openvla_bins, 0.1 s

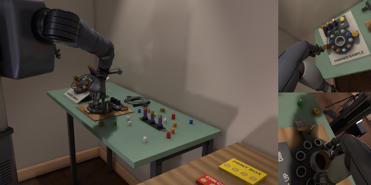R -219 62 1462, -1 96 29, -28 27 -92, 42, tips 15 7 124, 15 86 126, 6 43 74, -10 40 66, -21 40 59. L -521 -203 1534, -1 96 29, -66 22 -72, 96, tips 15 12 123, 21 -106 124, 4 -106 125, -13 -107 122, -28 -104 102. Base. Camera 526, 1 -96 -29

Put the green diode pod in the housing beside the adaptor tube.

128 128 128 128 128 128 112 128 128 128 128 128 128 128 128 128 128 128 128 128 128 128 128 128 128 128 128 128 255 128 128 128 128 128 128 128 128 128 128 128 128 128 128 128 128 128 128
